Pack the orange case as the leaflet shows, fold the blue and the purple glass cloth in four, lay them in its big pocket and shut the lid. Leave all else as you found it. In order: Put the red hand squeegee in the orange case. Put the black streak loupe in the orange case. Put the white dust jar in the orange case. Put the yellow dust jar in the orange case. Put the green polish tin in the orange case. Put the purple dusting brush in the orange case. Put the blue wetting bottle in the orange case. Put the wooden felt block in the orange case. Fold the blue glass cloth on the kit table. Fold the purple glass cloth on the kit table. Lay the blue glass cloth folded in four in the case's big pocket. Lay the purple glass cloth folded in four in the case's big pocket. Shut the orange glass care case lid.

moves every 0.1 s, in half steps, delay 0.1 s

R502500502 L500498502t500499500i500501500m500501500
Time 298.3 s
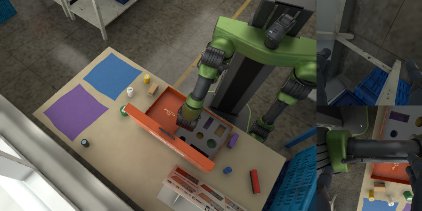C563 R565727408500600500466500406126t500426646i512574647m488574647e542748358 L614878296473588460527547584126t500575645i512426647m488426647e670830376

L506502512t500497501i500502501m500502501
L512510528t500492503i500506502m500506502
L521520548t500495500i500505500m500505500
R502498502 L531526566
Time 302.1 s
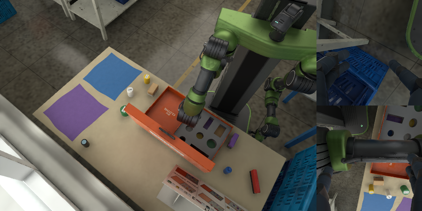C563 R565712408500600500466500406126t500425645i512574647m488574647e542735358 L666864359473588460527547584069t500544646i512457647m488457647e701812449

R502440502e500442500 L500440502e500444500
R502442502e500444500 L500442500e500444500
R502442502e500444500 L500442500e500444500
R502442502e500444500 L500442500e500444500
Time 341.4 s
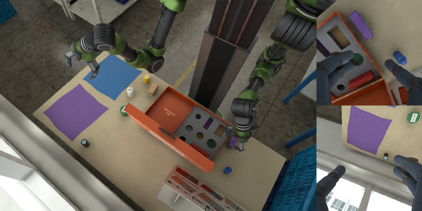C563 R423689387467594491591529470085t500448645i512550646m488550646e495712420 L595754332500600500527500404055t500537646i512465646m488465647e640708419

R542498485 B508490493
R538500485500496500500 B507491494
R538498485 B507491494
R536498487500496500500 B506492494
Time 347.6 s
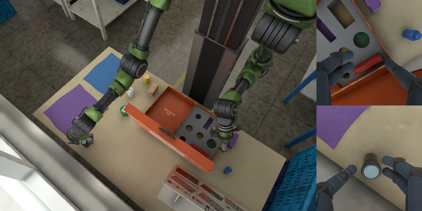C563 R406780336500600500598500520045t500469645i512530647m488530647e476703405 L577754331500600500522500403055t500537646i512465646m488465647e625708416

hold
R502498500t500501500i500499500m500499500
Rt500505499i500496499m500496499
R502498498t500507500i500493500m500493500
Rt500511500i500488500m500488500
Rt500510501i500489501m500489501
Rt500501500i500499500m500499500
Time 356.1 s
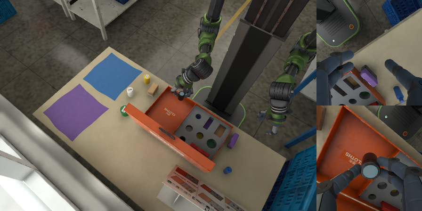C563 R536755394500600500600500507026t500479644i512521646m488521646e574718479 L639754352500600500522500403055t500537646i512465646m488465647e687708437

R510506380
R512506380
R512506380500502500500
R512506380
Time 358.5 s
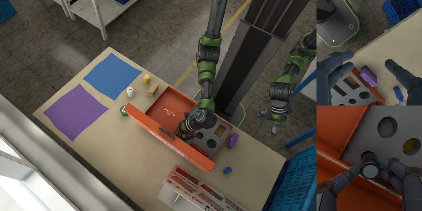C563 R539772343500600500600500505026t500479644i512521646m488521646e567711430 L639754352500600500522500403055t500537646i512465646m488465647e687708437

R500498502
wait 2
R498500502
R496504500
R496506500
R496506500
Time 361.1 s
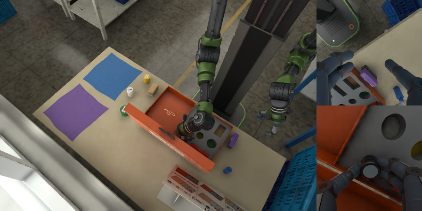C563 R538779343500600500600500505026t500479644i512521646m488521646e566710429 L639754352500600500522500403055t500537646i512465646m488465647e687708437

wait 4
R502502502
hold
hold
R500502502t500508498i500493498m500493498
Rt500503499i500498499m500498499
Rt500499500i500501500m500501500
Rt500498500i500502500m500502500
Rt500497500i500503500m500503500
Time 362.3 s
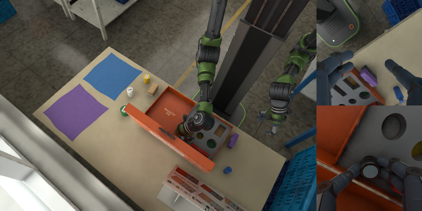C563 R538780343500600500600500505027t500478645i512522646m488522646e566710429 L639754352500600500522500403055t500537646i512465646m488465647e687708437

Rt500497500i500503500m500503500
hold
Rt500497500i500502500m500502500
hold
Rt500498501i500502501m500502501
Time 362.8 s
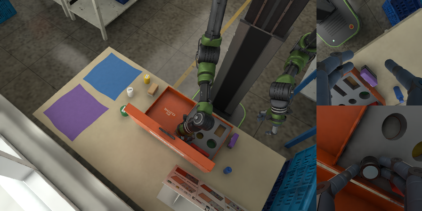C563 R538780343500600500600500505036t500473645i512526646m488526646e566710429 L639754352500600500522500403055t500537646i512465646m488465647e687708437

hold
Rt500499501
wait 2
R500484502
R500468502t500499500
R500448502
R498434506t500498500i500501500m500501500
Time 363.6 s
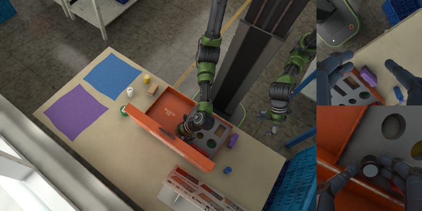C563 R538778343500600500600500505039t500472646i512528647m488528647e566710429 L639754352500600500522500403055t500537646i512465646m488465647e687708437

R488428516500506500500
R473430534500512500500t500498500i500503500m500503500
R451446559500524500500t500498500
R431462579500532500500t500497500i500503500m500503500
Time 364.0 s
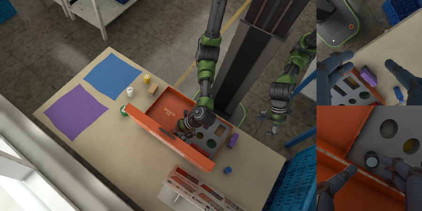C563 R536768345500600500600500502042t500470646i512529647m488529647e566711431 L639754352500600500522500403055t500537646i512465646m488465647e687708437

R416476595500540500500
R412484603502542500500t500497500i500503500m500503500
R410488605502544500500
R410488605502544500500t500497500i500503500m500503500
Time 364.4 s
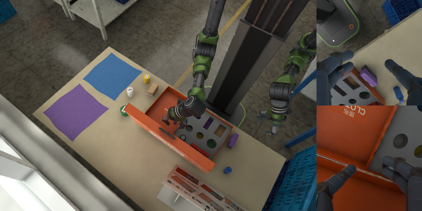C563 R524763358501600499599499483047t500467646i512532647m488531647e564714439 L639754352500600500522500403055t500537646i512465646m488465647e687708437

R408488605500544502500
R408488605500544502500t500497500i500503500m500503500
R408490605502546502500
R406492603502546500500t500498500i500503500m500503500
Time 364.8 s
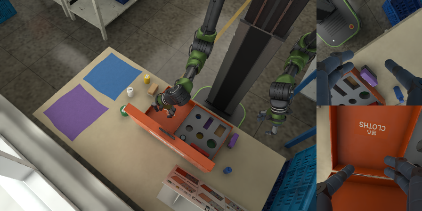C563 R510761375500600499592499460053t500464646i512534647m488534647e561716446 L639754352500600500522500403055t500537646i512465646m488465647e687708437

R404494599502546500500
R400496594500548500500t500498500i500502500m500502500
R399498590500550502500
R397500588502550502500t500498500i500502500m500502500
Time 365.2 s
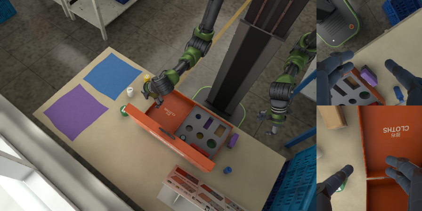C563 R494760390501600499578499438057t500463646i512537647m488537647e558716449 L638754352500600500522500403055t500537646i512465646m488465647e687708437

R397502586502550502500t500498500
R397504586502550500500t500498500i500502500m500502500
R399502582500548500500i500502500m500502500
R405504579500546500500
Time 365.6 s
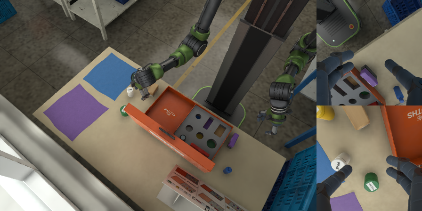C563 R478761404500600500558500419061t500460646i512538647m488538647e550714448 L638754352500600500522500403055t500537646i512465646m488465647e687708437

R423512565500536502500t500499500
R445522547502526502500
R470532528502516502500
R488534514
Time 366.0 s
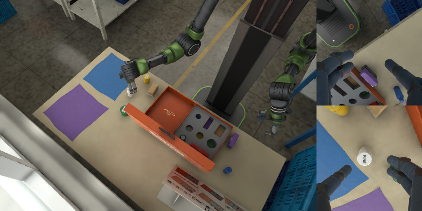C563 R464762415500600499539499408063t500459646i512539647m488539647e542712448 L638754352500600500522500403055t500537646i512465646m488465647e687708437

R496526504
hold
R502504500
hold
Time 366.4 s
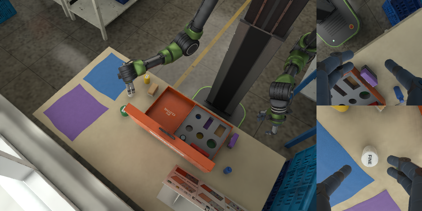C563 R462767416500600500536500407063t500459646i512539647m488539647e541711447 L638754352500600500522500403055t500537646i512465646m488465647e687708437

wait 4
R502496500
hold
hold
hold
R504510502t500501500i500499500m500499500
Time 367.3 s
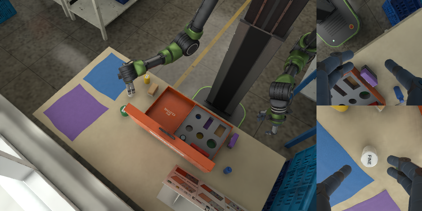C563 R462767416500600500536500407063t500459646i512539647m488539647e541711447 L638754352500600500522500403055t500537646i512465646m488465647e687708437

R504520502t500504500i500497500m500497500
R504532502t500503500
R504536502t500504500i500497500m500497500
R504538502i500497500m500497500
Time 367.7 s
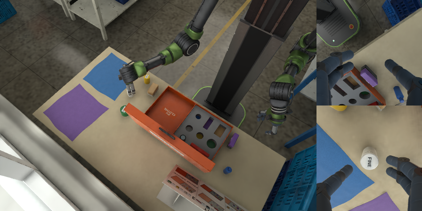C563 R463770416500600500536500407058t500462646i512537647m488537647e541712448 L638754352500600500522500403055t500537646i512465646m488465647e687708437

R502536502t500504499i500497499m500497499
R502534502t500503500i500497500m500497500
R502530502t500505499i500497499m500497499
R502520502t500501500i500498500m500498500
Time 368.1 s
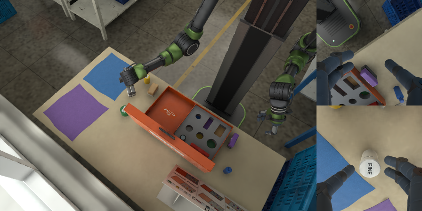C563 R463776417500600500536500407052t500466645i512534646m488534646e541711447 L638754352500600500522500403055t500537646i512465646m488465647e687708437

Ri500499500m500499500
hold
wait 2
Rt500508500i500492500m500492500
Rt500511500i500488500m500488500
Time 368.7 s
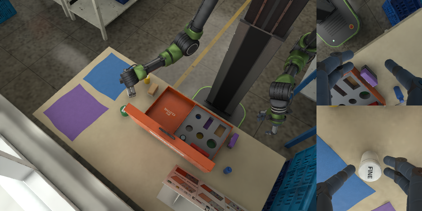C563 R463779417500600500536500407049t500467645i512533646m488533646e541711447 L638754352500600500522500403055t500537646i512465646m488465647e687708437

Rt500511500i500488500m500488500
Rt500507500
Rt500503499i500499499m500499499
Rt500508497i500496498m500496498
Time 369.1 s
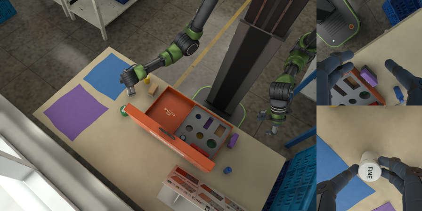C563 R463778417500600500536500407031t500475646i512523647m488524647e541711447 L638754352500600500522500403055t500537646i512465646m488465647e687708437

Rt500512495i500493497m500492497
Rt500511496
Rt500511496i500490497m500489497
R502498500t500510497
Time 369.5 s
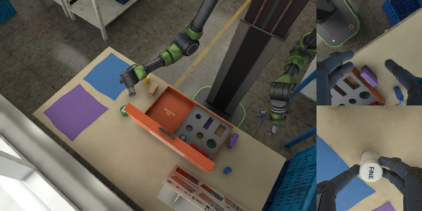C563 R463779417500600500536500407030t500477644i512524646m488524646e541711447 L638754352500600500522500403055t500537646i512465646m488465647e687708437

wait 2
R502486500
R502472502
R502452502
R502440500
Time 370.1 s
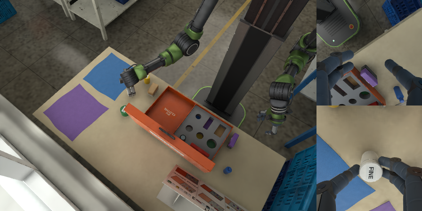C563 R463777417500600500536500407030t500477644i512524646m488524646e541711448 L638754352500600500522500403055t500537646i512465646m488465647e687708437

R508432498498496500500
R514432492500490500500
R528442484500480500500
R542458475500468500500
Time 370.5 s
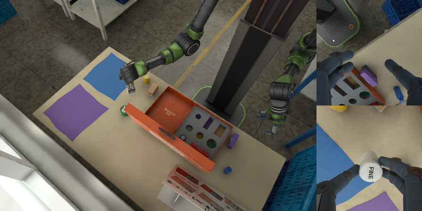C563 R463768416500600500538500407030t500477644i512524646m488524646e542712448 L638754352500600500522500403055t500537646i512465646m488465647e687708437

R555474467500460500500
R563484461500456500500
R565488459500454500500
R567490459500452500500
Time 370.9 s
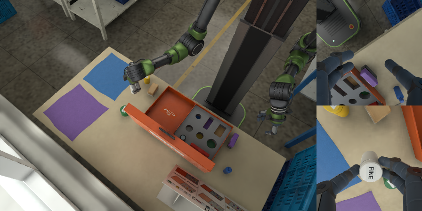C563 R471762411500600500555500416030t500477644i512524646m488524646e548714450 L638754352500600500522500403055t500537646i512465646m488465647e687708437

R567492457500450500500
R567492457500450500500
R567492457500452500500
R567490457498452500500
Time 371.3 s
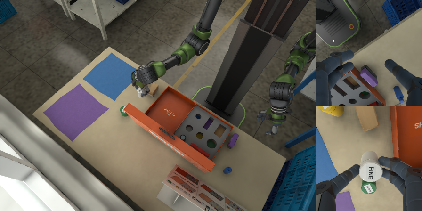C563 R481761404500600500575500434030t500477644i512524646m488524646e556716453 L638754352500600500522500403055t500537646i512465646m488465647e687708437

R567492459498452500500
R567492459498452500500
R567492459500452498500
R565492459500452500500
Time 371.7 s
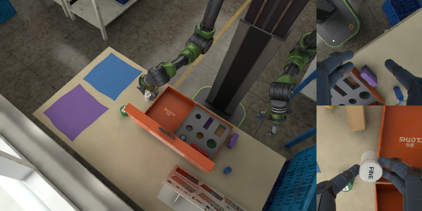C563 R492760397500600500590500456030t500477644i512524646m488524646e561718456 L638754352500600500522500403055t500537646i512465646m488465647e687708437

R565492459500452500500
R567492459498452500500
R567494459498452498500
R567496459500452498500
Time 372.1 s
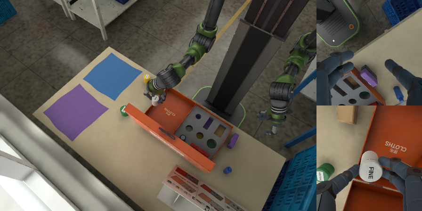C563 R502759390500600500598500481030t500477644i512524646m488524646e565718459 L638754352500600500522500403055t500537646i512465646m488465647e687708437

R567498457500450498500
R567502457500450498500
R567502457498452498500
R567502457498452498500
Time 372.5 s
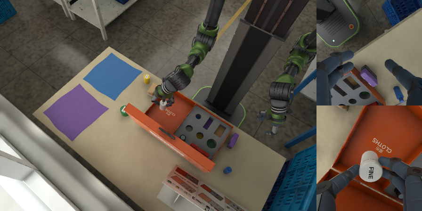C563 R512759383501600500600499508030t500477644i512524646m488524646e568719461 L638754352500600500522500403055t500537646i512465646m488465647e687708437

R567502457498452498500
R567502457500452498500
R567502457500452498500
R567502459500452498500
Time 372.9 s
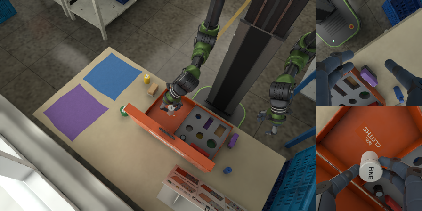C563 R523759376501600500594499534030t500477644i512524646m488524646e569719461 L639754352500600500522500403055t500537646i512465646m488465647e687708437

R565502457498452498500
R565502457498452498500
R567502457498452498500
R567502459500452498500
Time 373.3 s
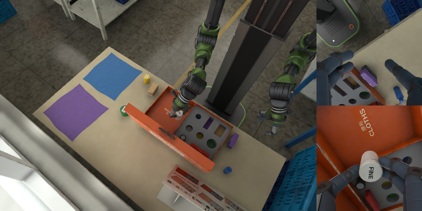C563 R533760369502600501582498558030t500477644i512524646m488524646e569719461 L639754352500600500522500403055t500537646i512465646m488465647e687708437

R565502459500452498500
R561502461500454498500
R551512467498462500500
R538526477498472500500
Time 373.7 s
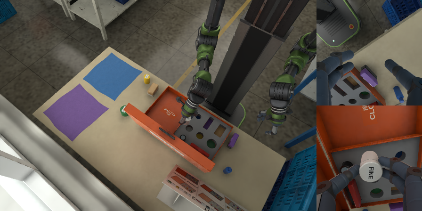C563 R543760362502600502564497577030t500477644i512524646m488524646e569718459 L639754352500600500522500403055t500537646i512465646m488465647e687708437

R524540486498482500500
R514546494
R506544500
R502536502
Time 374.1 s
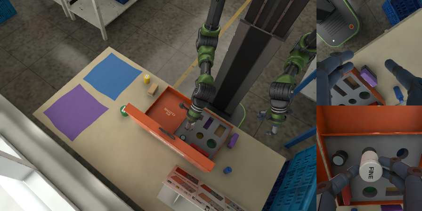C563 R548766359502600501553498585030t500477644i512524646m488524646e570718458 L639754352500600500522500403055t500537646i512465646m488465647e687708437

R500522502
hold
hold
hold
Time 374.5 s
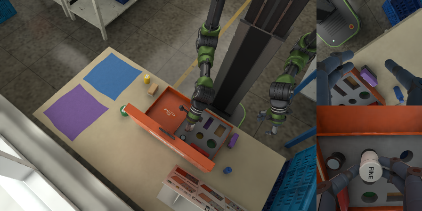C563 R549770359502600501553498585030t500477644i512524646m488524646e570718458 L639754352500600500522500403055t500537646i512465646m488465647e687708437

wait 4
R500498502
hold
hold
R498502502
R498504502
R498508502
R498508502
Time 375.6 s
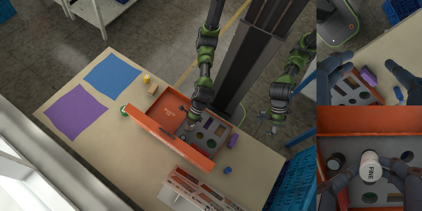C563 R548771359502600501553498585030t500477644i512524646m488524646e570718458 L639754352500600500522500403055t500537646i512465646m488465647e687708437

hold
hold
Rt500509498m500488496
hold
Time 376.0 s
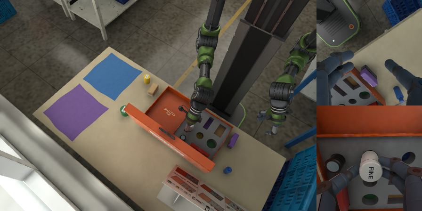C563 R548772359502600501553498585030t500477644i512524646m488524646e570718458 L639754352500600500522500403055t500537646i512465646m488465647e687708437

hold
hold
R502500502
R502502502
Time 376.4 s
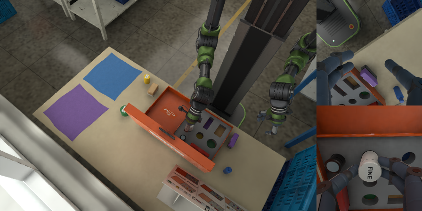C563 R548772359502600501553498585030t500476645i512523646m488523646e570718458 L639754352500600500522500403055t500537646i512465646m488465647e687708437

R502504502t500511497m500490497
R502508502
R502510502
R500512502
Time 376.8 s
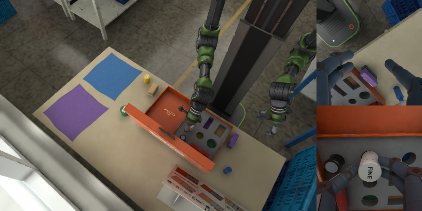C563 R548773359502600501553498585030t500476645i512523646m488523646e570718459 L639754352500600500522500403055t500537646i512465646m488465647e687708437

R500514502
R500516502
R500516502
R502516500
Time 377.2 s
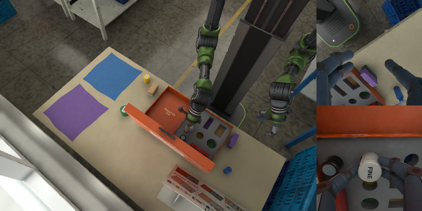C563 R548776359502600501553498585030t500476645i512523646m488523646e570718459 L639754352500600500522500403055t500537646i512465646m488465647e687708437

R502514500
hold
R500504502
hold
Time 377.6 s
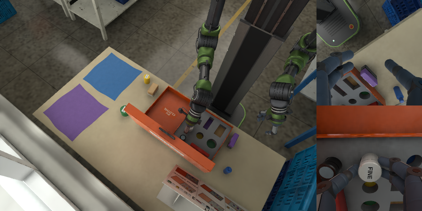C563 R548778359502600501553498585030t500476645i512523646m488523646e570718458 L639754352500600500522500403055t500537646i512465646m488465647e687708437

hold
Rt500506499i500496499m500495499
Rt500499500i500499500m500499500
Rt500498500i500502500m500502500
Rt500497500i500503500m500503500
Rt500497500i500504500m500504500
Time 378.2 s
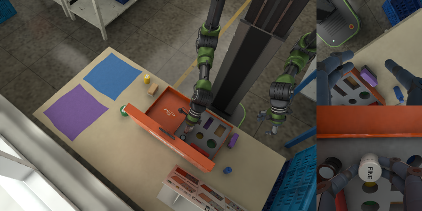C563 R548778359502600501553498585032t500475645i512524646m488524646e570718458 L639754352500600500522500403055t500537646i512465646m488465647e687708437

Rt500495500i500505500m500505500
hold
hold
hold
